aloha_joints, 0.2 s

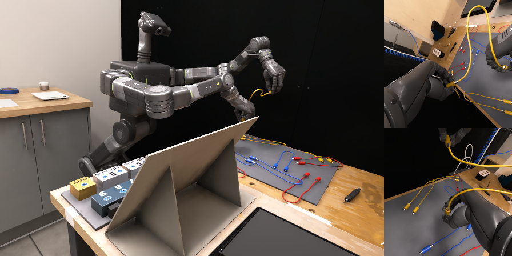R joints 90 19 -77 90 64 -64 62, 551 74 1007, -6 35 -94, 95 30 5, 6, tips 16 35 124, 23 54 125, 7 57 125, -10 43 56, -22 42 51. L joints 102 27 -61 67 69 -88 -5, 637 175 1150, 12 22 -97, -81 59 3, 9, tips 15 -34 124, 24 -57 126, 6 -58 125, -10 -42 56, -22 -42 51. Torso joints 256. Base. Camera 809 -953 1292, -43 85 -32, 88 47 8
[1.780, 0.466, -1.058, 1.178, 1.203, -1.533, -0.080, 0.09, 0.015, -0.034, 0.124, 0.024, -0.057, 0.126, 0.006, -0.058, 0.125, -0.010, -0.042, 0.056, -0.022, -0.042, 0.051, 1.579, 0.330, -1.339, 1.572, 1.116, -1.108, 1.083, 0.06, 0.016, 0.035, 0.124, 0.023, 0.054, 0.125, 0.007, 0.057, 0.125, -0.010, 0.043, 0.056, -0.022, 0.042, 0.051, 0.256, 0.000, 0.000, 0.000]

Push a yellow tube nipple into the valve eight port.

[1.675, 0.505, -1.063, 1.206, 1.256, -1.437, -0.111, 0.00, 0.018, -0.048, 0.120, 0.022, -0.048, 0.123, 0.006, -0.053, 0.123, -0.010, -0.042, 0.057, -0.021, -0.041, 0.052, 1.597, 0.400, -1.331, 1.659, 1.142, -1.158, 1.086, 0.00, 0.015, 0.047, 0.121, 0.022, 0.051, 0.124, 0.006, 0.048, 0.121, -0.010, 0.043, 0.055, -0.022, 0.042, 0.051, 0.255, 0.000, 0.000, 0.000]
